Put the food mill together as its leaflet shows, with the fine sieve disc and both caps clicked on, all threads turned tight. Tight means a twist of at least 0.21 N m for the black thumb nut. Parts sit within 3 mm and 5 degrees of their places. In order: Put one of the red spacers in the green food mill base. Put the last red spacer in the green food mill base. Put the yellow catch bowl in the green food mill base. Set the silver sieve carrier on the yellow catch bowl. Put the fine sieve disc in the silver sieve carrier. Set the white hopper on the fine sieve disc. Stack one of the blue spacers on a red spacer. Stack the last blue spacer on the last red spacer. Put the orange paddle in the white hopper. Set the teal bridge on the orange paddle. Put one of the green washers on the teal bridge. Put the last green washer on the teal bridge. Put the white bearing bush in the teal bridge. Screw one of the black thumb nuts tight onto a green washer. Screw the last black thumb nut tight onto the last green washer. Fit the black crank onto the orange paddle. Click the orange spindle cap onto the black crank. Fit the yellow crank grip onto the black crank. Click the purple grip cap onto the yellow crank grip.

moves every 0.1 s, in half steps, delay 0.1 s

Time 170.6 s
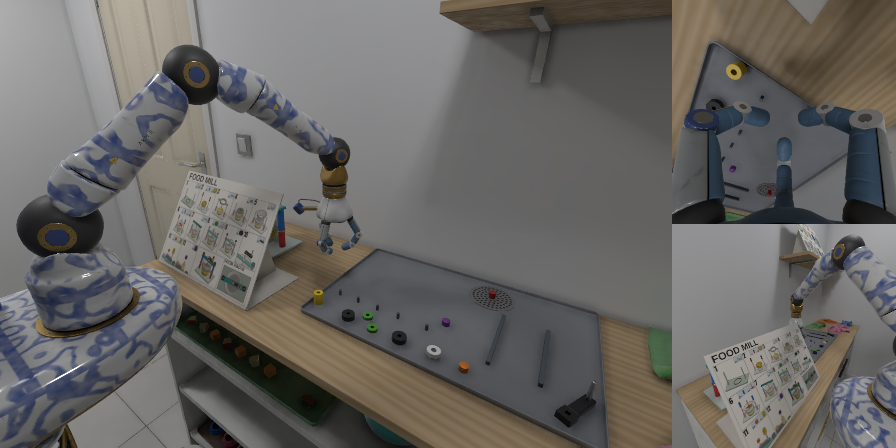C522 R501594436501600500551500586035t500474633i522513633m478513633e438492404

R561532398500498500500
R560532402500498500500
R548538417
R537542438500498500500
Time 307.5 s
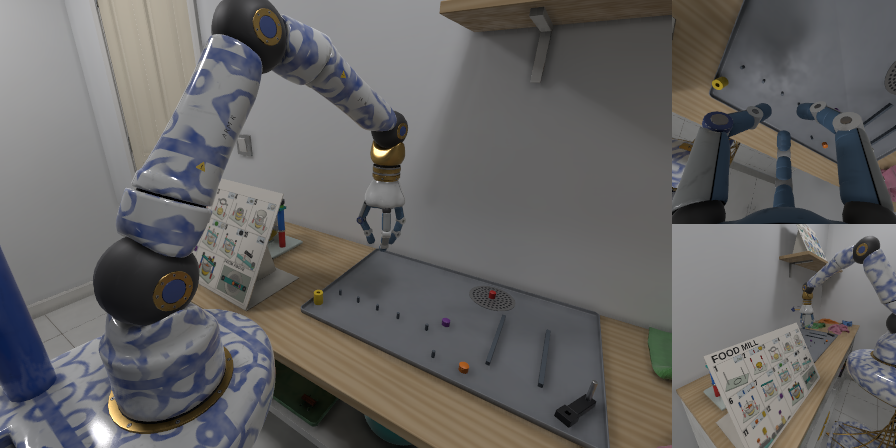C522 R527577420500600501586501450034t500475647i522513647m478512647e471480372

R583526407498466499500
R582526409501466498500
R581526406501466498500
R582526405500466500500
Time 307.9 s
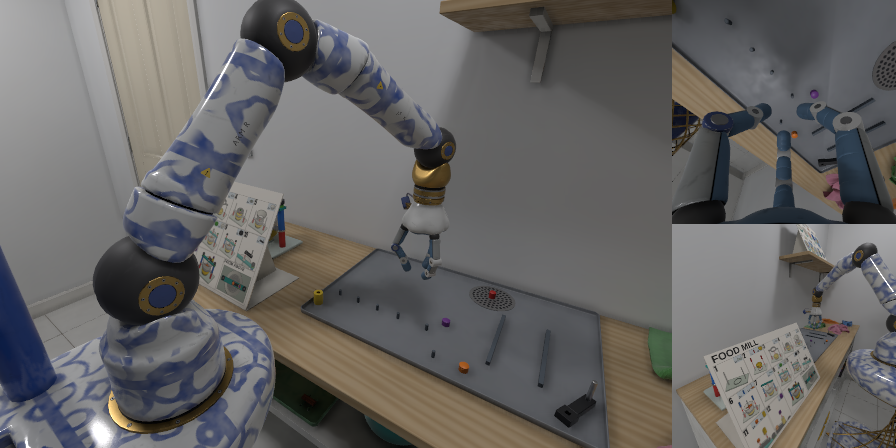C522 R545583399500600501596500473034t500475647i522513647m478512647e482482367

R583526407498466499500
R583526407499466497500
R583526407501466498500
R583526407501466498500
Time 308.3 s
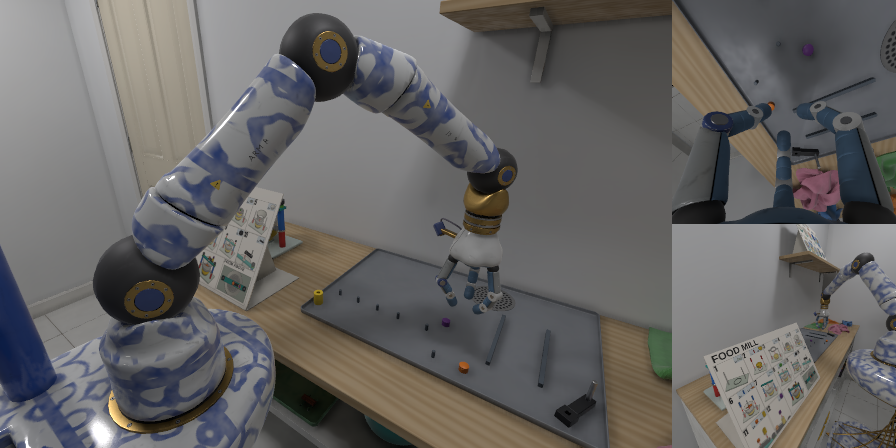C522 R563589378500600500600500499034t500475647i522513647m478512647e495488359

R581526406499466497500
R580526408499468497500
R580524410500468500500
R573522417500470500500
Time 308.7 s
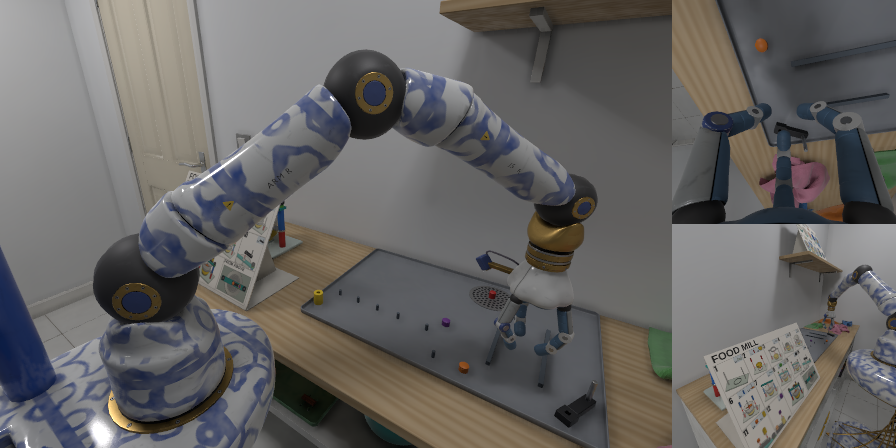C522 R583596355499600500596501527034t500475647i522513647m478512647e508499350

R563520430499474497500
R543514451499482497500
R527510469501488498500
R515504486501494498500
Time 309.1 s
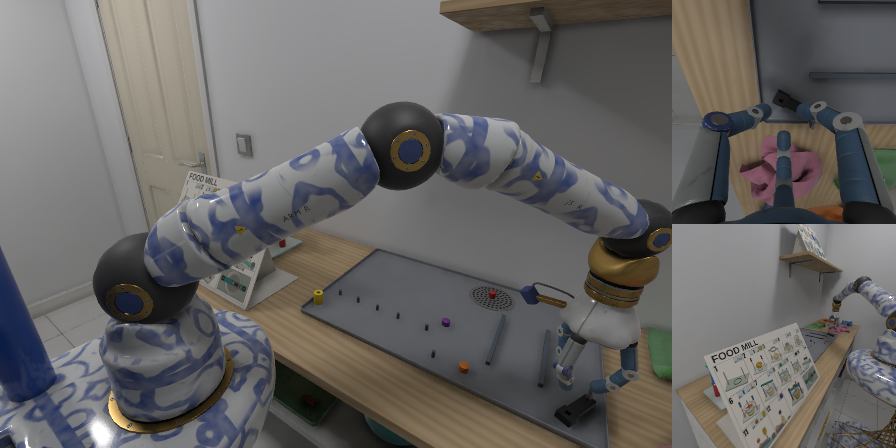C522 R595599342499600500590501543034t500475647i522513647m478512647e518512341

R506500494
hold
hold
hold
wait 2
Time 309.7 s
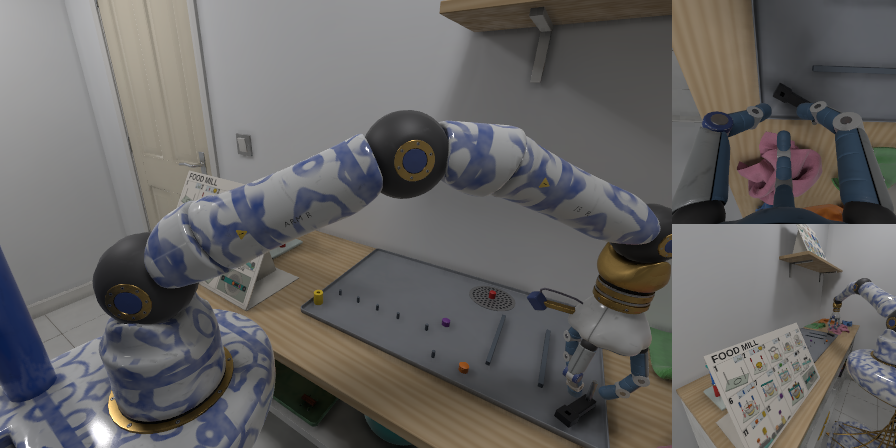C522 R597600340500600500589500545034t500475647i522513647m478512647e519514340

hold
R499500502
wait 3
R497506501500498500500
R493514502
R493526502498500499500
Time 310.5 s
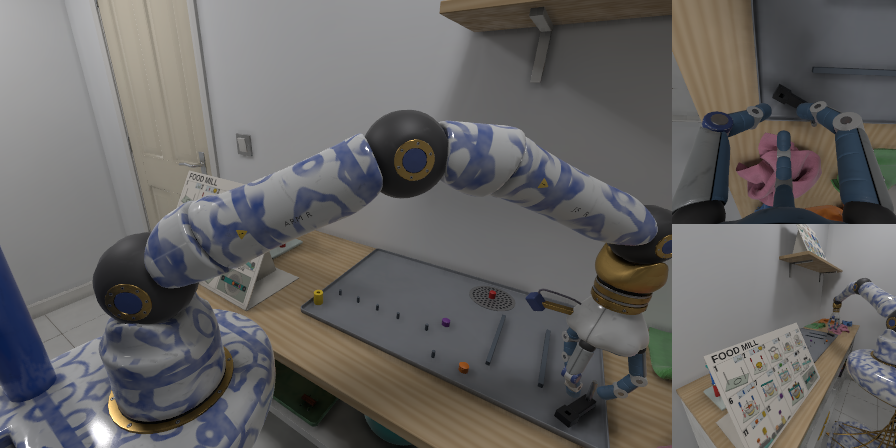C522 R596601341500600500589500546034t500475647i522513647m478512647e519514340

R495534503498500499500
R496540501
R498540499
R500540500
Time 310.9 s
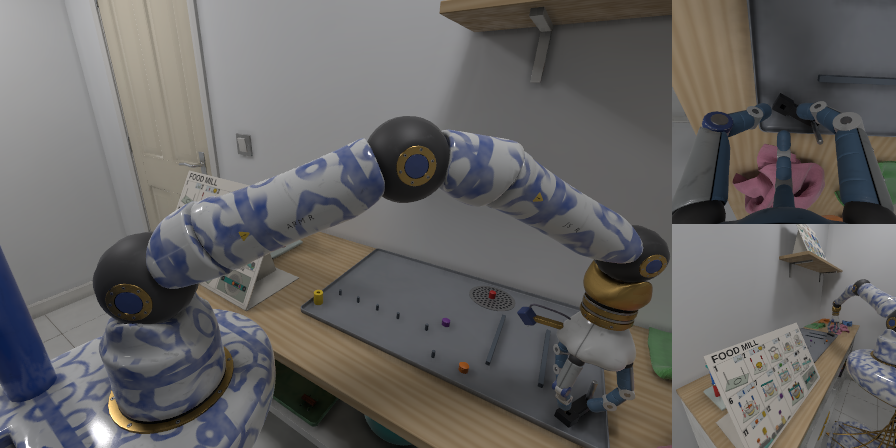C522 R595609341500600499589501546034t500475647i522513647m478512647e520515341

R500538500t500501500m501500500
R500528500t500504498i495497498m505497498
R500518500t500501500i498499500m502499500
R500510500
